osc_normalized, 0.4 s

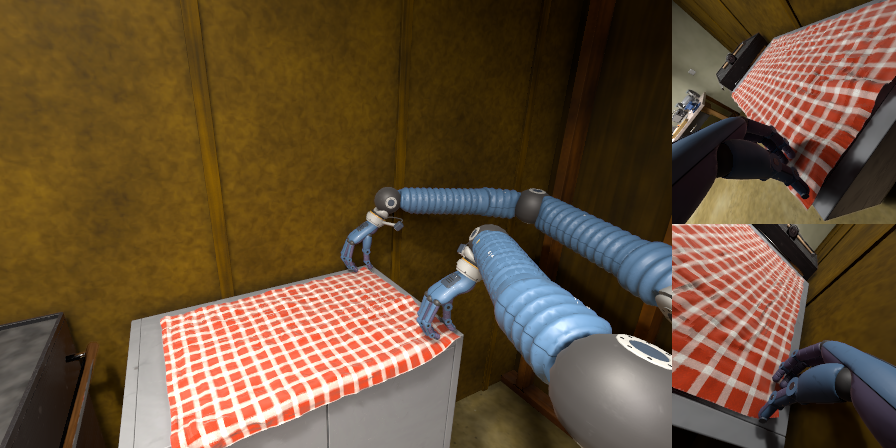R 689 -730 929, -5 -1 -100, 98 21 -5, 37, tips 15 15 144, 23 67 143, 6 67 142, -11 68 138. L 528 -386 930, -5 -1 -100, -98 -21 5, 36, tips 15 -16 144, 23 -67 142, 6 -67 142, -10 -68 138. Camera 796 334 1455, -2 -94 -33, -100 2 -1

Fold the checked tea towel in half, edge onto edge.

[0.006, 0.005, -0.085, 0.000, 0.000, 0.001, 0.36, 0.000, 0.000, 0.000, 0.000, 0.000, 0.000, 0.000, 0.000, 0.000, 0.000, 0.000, 0.000, 0.002, 0.004, -0.084, 0.000, 0.000, 0.001, 0.37, 0.000, 0.000, 0.000, 0.000, 0.000, 0.000, 0.000, 0.000, 0.000, 0.000, 0.000, 0.000]
